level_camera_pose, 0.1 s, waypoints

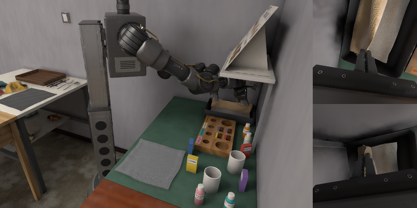R 572 569 1136, 53 84 13, -30 33 -90, 5. L 402 568 1207, 32 93 18, -35 29 -89, 4. Base. Camera 668, 1 45 89, 100 -1 0
R643642534553584513470533410005 L601642552532593518465529411004 B500500500

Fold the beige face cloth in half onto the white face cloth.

R641646530551585511469531410007 L599646548532594514464525410000
